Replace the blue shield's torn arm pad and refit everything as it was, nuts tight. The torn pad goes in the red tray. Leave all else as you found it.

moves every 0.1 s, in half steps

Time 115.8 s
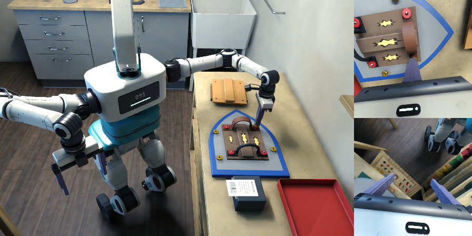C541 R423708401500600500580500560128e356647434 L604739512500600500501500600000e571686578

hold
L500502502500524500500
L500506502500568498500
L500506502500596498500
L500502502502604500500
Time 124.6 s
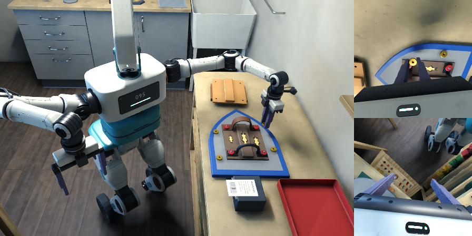C541 R424708401500600500580500560128e356647434 L614739508499600500515500401027e572684571

L538532480500540498500
L525554488500524498500
L512550496500512498500
L502534500
L500516500
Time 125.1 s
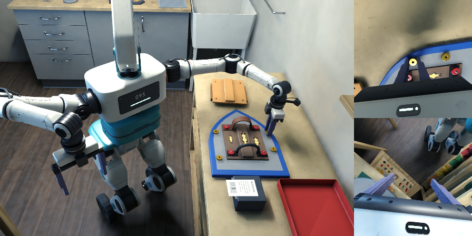C541 R423708401500600500580500560128e356647434 L618749506500600500498500400027e574687567

hold
L500500500
hold
hold
L500500500500500500522
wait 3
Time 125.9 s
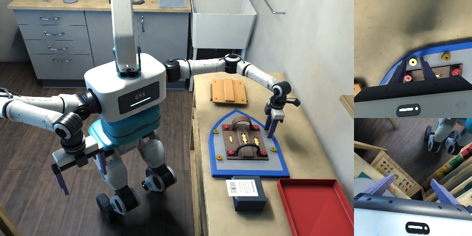C541 R423708401500600500580500560128e356647434 L618750506501600500498500400049e574687567

hold
hold
L500492500
L500478500
L498452500
L500426500
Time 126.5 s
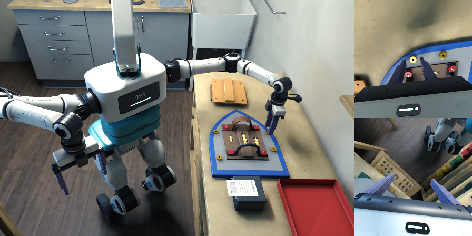C541 R424708401500600500580500560128e356647434 L618742506501600500498500400049e574686567

L486414502
L461420508
L434444516
L410476523
L403496524
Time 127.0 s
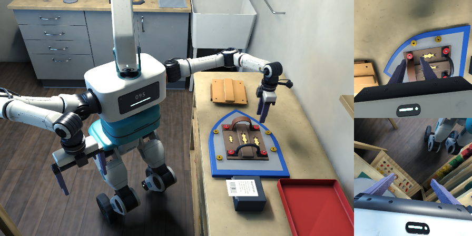C541 R423708401500600500580500560128e356647434 L602727510501600499498499400049e572682574

L402502522
L418502518
L443502514
L467502507
L486502502
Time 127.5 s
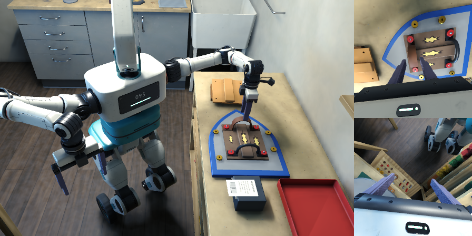C541 R423708401500600500580500560128e356647434 L586727513501600500498500400049e569684583

hold
hold
hold
hold
L500508500
L500518500500500502500
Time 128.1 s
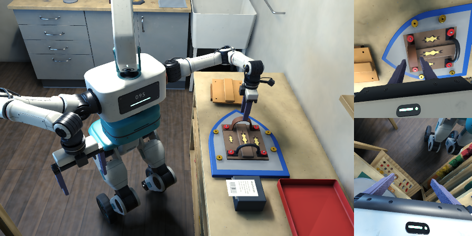C541 R423708401500600500580500560128e356647434 L585728513501600500498500400049e569685583

L500528500
L500534500
L498530500
L500520500
L500510500
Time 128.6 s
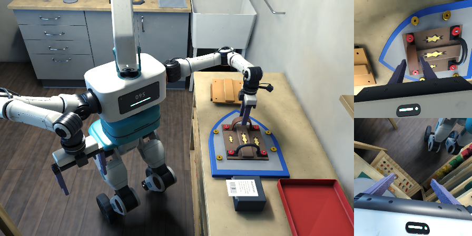C541 R423708401500600500580500560128e356647434 L585735513500600500498500400049e568686584

hold
L500500500
hold
hold
L500500500500500500460
L500500500500500500460
L500500500500500500460
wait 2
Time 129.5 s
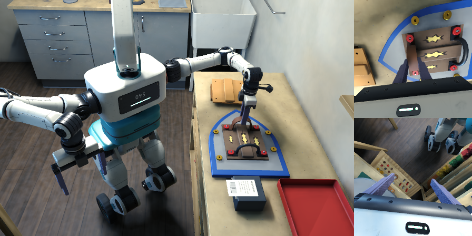C541 R423708401500600500580500560128e356647434 L585736513500600500498500400030e568686584

L500500500500500500469
hold
hold
L500492500
L500478500e501490494
L501468504e500486498
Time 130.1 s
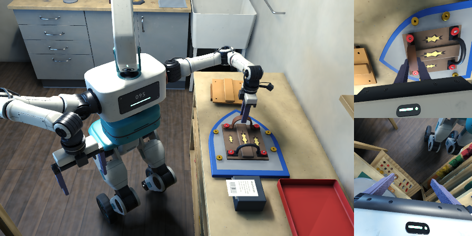C541 R424708401500600500580500560128e356647434 L585733513500600500498500400028e568686584

L500464512
L500470528
L503484548
L502500558
L500508557
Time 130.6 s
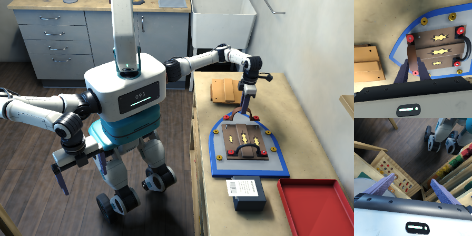C541 R423708401500600500580500560128e356647434 L586728524500600499498499400028e565686591

L500520542
L501538520
L501544506
L500536500
L500520500
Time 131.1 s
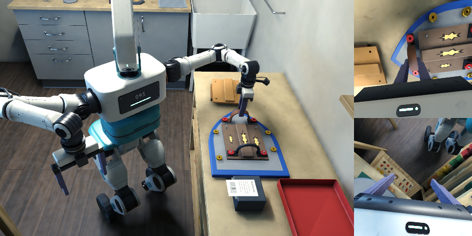C541 R423708401500600500580500560128e356647434 L586737529500600500498500400028e561689597

L500508500
hold
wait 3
L500500500500500500520
hold
hold
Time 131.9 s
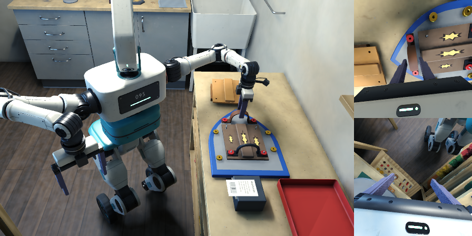C541 R423708401500600500580500560128e356647434 L586738529500600500498500400042e561689597

hold
L500492500
L500482500
L499466490
L498450476
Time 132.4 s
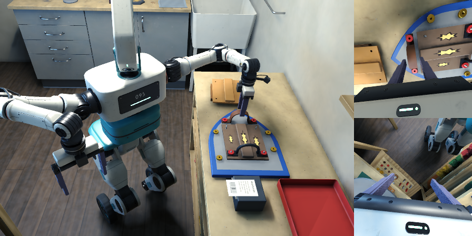C541 R423708401500600500580500560128e356647434 L585732527500600500498500400048e562688596

L499454454
L499476425
L499494409
L498500405e527474423
L498500405
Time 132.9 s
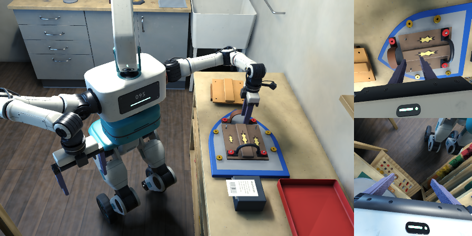C541 R423708401500600500580500560128e356647434 L585727505499600500498500400048e571682578

L498498405
L496502406
L498500405
L499500409
L498500417
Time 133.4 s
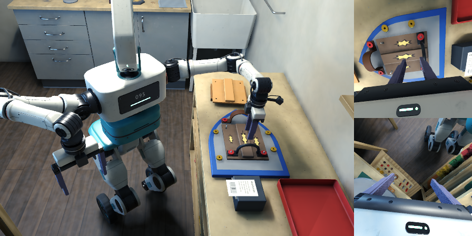C541 R423708401500600500580500560128e356647434 L585727479499600501498501400048e574678553

L499500436
L498500456
L498500476
L501500490
hold
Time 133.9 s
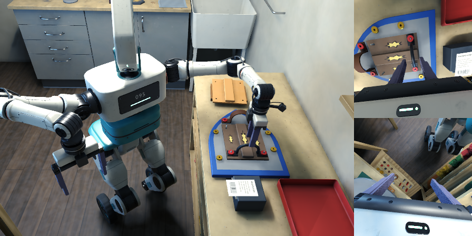C541 R423708401500600500580500560128e356647434 L585727471500600500498500400048e573677543

hold
L500500502
hold
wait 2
L500508500
L500518500
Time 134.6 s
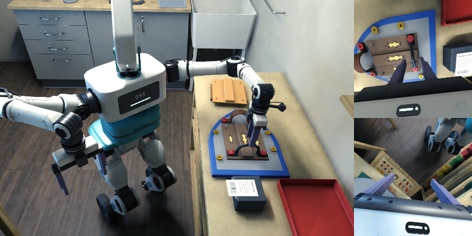C541 R423708401500600500580500560128e356647434 L585728471500600500498500400048e573677543

L502528502
L502532500
L500528500
L498522500
L500512500
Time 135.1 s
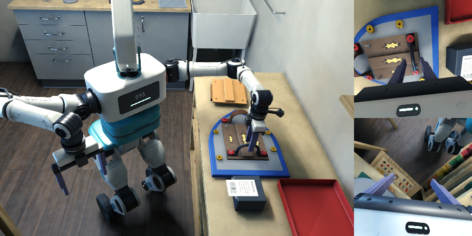C541 R423708401500600500580500560128e356647434 L585735471500600500498500400048e574680544

hold
hold
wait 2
L500498500500498500460
L500500500500498500460
L500500500500500500460
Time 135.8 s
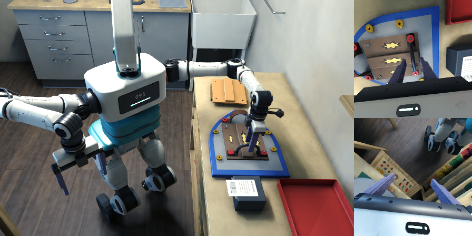C541 R423708401500600500580500560128e356647434 L585736471500600500499500400040e574680544

hold
L500500500500500500471
hold
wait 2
L500492500
L500478500
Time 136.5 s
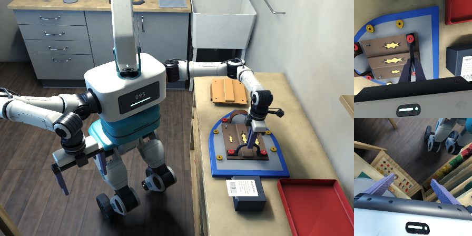C541 R423708401500600500580500560128e356647434 L585735471500600500499500400012e574680544

L499466494
L498462484
L498470470
L501486451
L499500441
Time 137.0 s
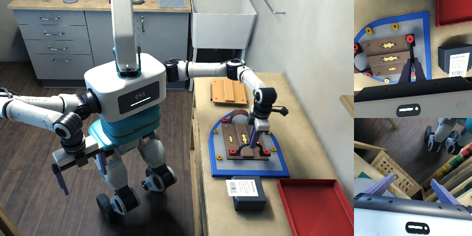C541 R423708401500600500580500560128e356647434 L585728463499600500499500400012e572677537

L499508439
L499520454500500498500
L499538478
L501544494
L502536500
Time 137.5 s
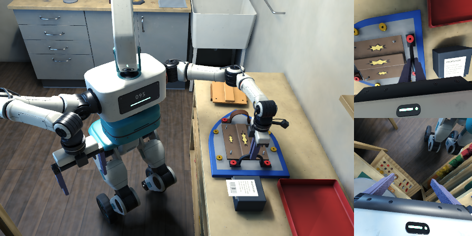C541 R424708401500600500580500560128e356647434 L585736455500600500499500400012e569679527

L500522500
hold
hold
L500500500
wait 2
L500500500500500500540
L500500500500500500540
L500500500500500500540
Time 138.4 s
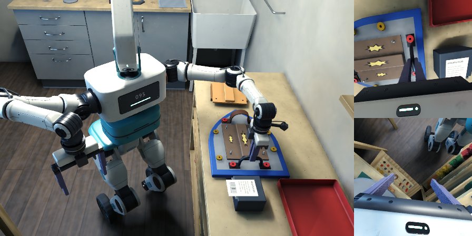C541 R423708401500600500580500560128e356647434 L585738455500600500499500400014e570681528

L500500500500500500540
L500500500500500500540
L500500500500500500534
hold
hold
